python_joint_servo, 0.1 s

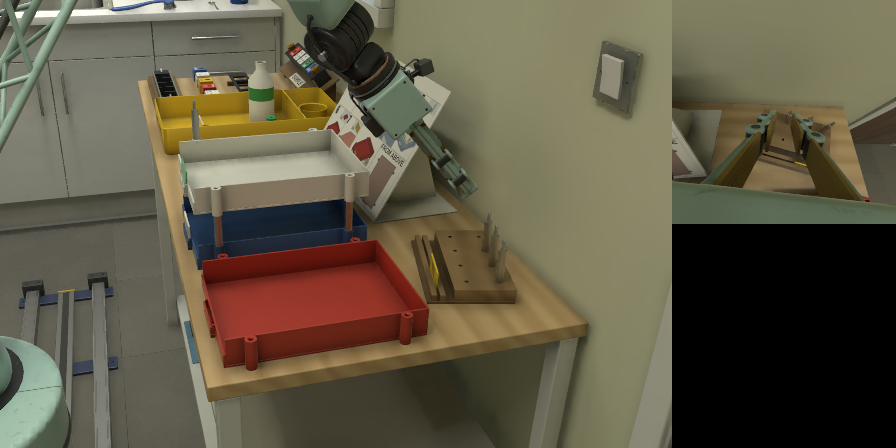R joints 63 31 117 79 -21 128, 311 -803 165, -6 -65 -76, -100 10 0, 30. Torso joints 33. Base. Camera -781 -263 668, 86 -25 -44, -27 -96 2
arm.servo_j([1.093, 0.536, 2.049, 1.384, -0.367, 2.229])
arm.gripper.move(0.030)
torso.move(0.033)
base.move(0.000, 0.000, 0.000)

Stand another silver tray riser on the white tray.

arm.servo_j([1.117, 0.572, 2.031, 1.323, -0.385, 2.301])
